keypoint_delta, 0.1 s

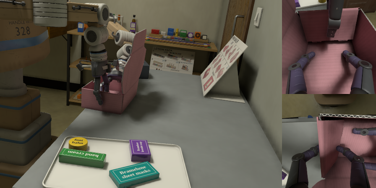R -104 389 1012, 15 99 0, 22 -3 97, 38, tips 0 -27 145, 0 27 145. L -82 416 1090, -18 66 -73, -97 0 23, 76, tips 0 46 146, 0 -47 146. Base. Camera 1212, 3 33 94, 100 -10 0

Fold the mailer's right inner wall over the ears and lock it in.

R500514499499499507494502487t500506500i500494500 L498508500506502502497502504t500498501i500501500
